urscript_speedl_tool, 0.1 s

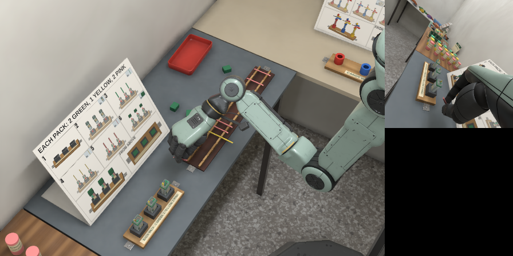R -22 1346 962, -25 97 -6, -78 -24 -58, 0, tips 19 47 148, 22 68 149, 8 53 82, -14 49 73. Base. Camera 1449, 0 78 62, 100 -1 0

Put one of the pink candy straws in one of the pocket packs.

speedl(in_tool([0.029, 0.125, -0.012, 0.07, 0.57, 0.39]), a=5)
rq_move(255)
set_thumb([0.000, 0.000, 0.000])
set_index([0.000, 0.000, 0.000])
set_middle([0.000, 0.000, 0.000])
set_ring([0.000, 0.000, 0.000])
set_base([0.000, 0.000, 0.00])
